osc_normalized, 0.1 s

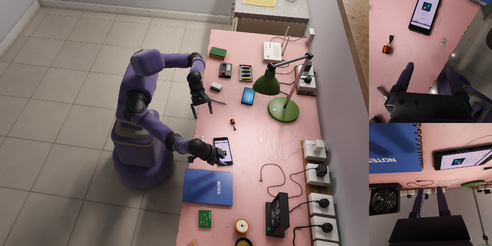R 524 -344 85, 65 16 -75, -25 97 0, 24. L 414 -106 76, 34 -51 -79, -89 -44 -10, 68. Camera 451 -908 1143, -9 57 -82, 99 16 0

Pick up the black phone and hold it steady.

[-0.002, 0.000, -0.015, 0.000, 0.000, 0.000, 0.28, -0.002, 0.000, -0.015, 0.000, 0.000, 0.000, -1.00]
